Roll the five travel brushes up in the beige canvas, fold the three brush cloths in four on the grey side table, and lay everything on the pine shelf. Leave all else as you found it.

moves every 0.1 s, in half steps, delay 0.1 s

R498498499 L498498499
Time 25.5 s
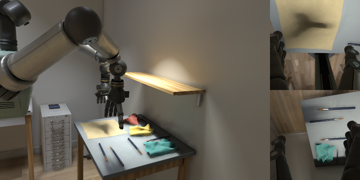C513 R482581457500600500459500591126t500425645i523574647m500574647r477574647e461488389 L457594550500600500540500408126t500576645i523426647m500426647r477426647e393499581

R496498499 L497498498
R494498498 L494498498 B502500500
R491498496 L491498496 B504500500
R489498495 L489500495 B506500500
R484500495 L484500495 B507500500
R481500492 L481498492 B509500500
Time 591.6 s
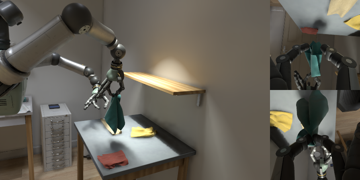C513 R474564503493598516407500463000t500486644i523589640m500502646r477579645e448480421 L453599551533558425591501540023t500521645i523397629m500481646r477397629e353531610

hold
hold
R498498499
hold
hold
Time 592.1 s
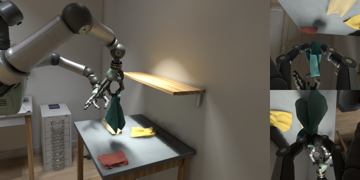C513 R474564503493599516407500462000t500486644i523589640m500502646r477579645e448480421 L453599551533557425591501541023t500521645i523397629m500481646r477397629e353532610

hold
hold
hold
R501500496
hold
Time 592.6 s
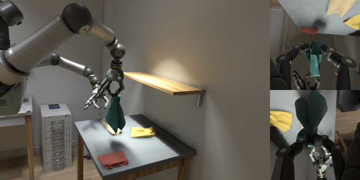C513 R474564503493599516407500462000t500486644i523589640m500502646r477579645e448480422 L453599551533558425591501541023t500521645i523397629m500481646r477397629e353532610

R499498494
hold
hold
hold
hold
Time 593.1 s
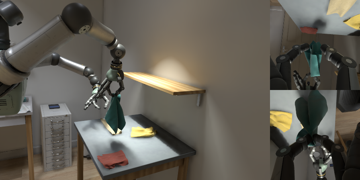C513 R474564503493599516407500462000t500486644i523589640m500502646r477579645e448480421 L453599551533558425591501541023t500521645i523397629m500481646r477397629e353532610

hold
hold
hold
hold
hold
hold
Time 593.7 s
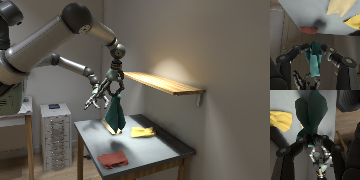C513 R474564503493599516407500462000t500486644i523589640m500502646r477579645e448480421 L453599551533558425591501541023t500521645i523397629m500481646r477397629e353532610

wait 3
R499498497501492498500
R501498498501484498500
R500498500501476496500
R500500500502470494500
R501500498502466494500e491490513
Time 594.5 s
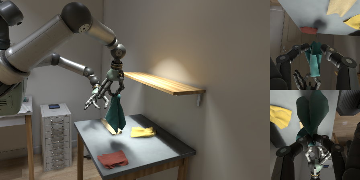C513 R475564503493599515414502450000t500486644i523589640m500502646r477579645e447479422 L453599551533558425591501541023t500521645i523397629m500481646r477397629e353532610

R501498498502466494500
R503498499502466494500
R500498500502466497500
R501498498502464497500
R503498499502464494500e503506509
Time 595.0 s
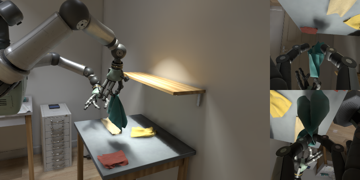C513 R475564503493599515435506425000t500486644i523589640m500502646r477579645e445477424 L453599551533557425591501541023t500521645i523397629m500481646r477397629e353532610

R503498499502464494500
R500498500502464494500
R500498500502464494500e502502508
R498498499503464495500
R501500498503464495500
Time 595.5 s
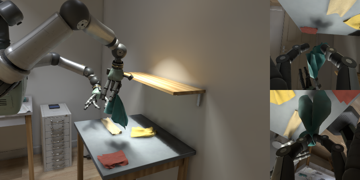C513 R476564504494599514465510407000t500486644i523589640m500502646r477579645e444477426 L453599551533557425591501541023t500521645i523397629m500481646r477397629e353532610

R503498499502464494500e500502512
R501498498501466496500
R501498498501466496500e506510509
R500498500502466494500
R501500498503468495500
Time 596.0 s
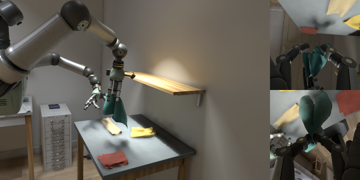C513 R477563505494599513498513401000t500486644i523589640m500502646r477579645e445477427 L453599552533557425591501541023t500521645i523397629m500481646r477397629e353532610

R501498498503470495500
R501498498501474496500
R498498499499480497500e505508510
R498498499501486498500
hold
